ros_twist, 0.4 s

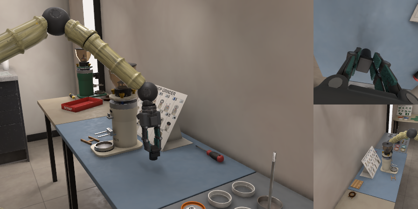R 832 -394 99, -2 -20 -98, 100 -8 0, 35. Base. Camera 340 -1403 594, 44 86 -27, 89 -46 -1

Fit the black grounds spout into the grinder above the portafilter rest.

twist: {linear: {x: -0.126, y: 0.141, z: 0.078}, angular: {x: 0.11, y: 0.05, z: 0.98}}
gripper: {position: 0.010}
cmd_vel: {linear: {x: 0.000, y: 0.000}, angular: {z: 0.000}}
